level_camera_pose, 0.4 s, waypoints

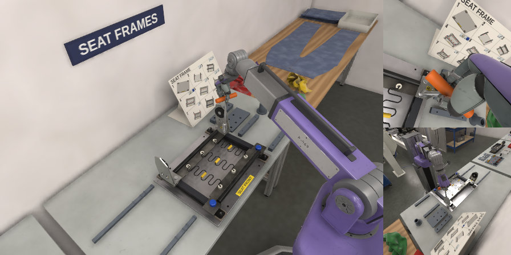R 123 725 974, 17 96 -23, -55 28 78, 11, tips 15 33 121, 21 60 122, 4 59 123, -13 56 120, -27 57 108. Base. Camera 999, -3 68 74, 100 4 0
R531681494517596477445528578011t500500500i500500500m500500500r500500500l500500500 B500500500

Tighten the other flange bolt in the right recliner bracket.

R531682494517596477445528578000t499514495i500493498m500495498r500497499l500501500
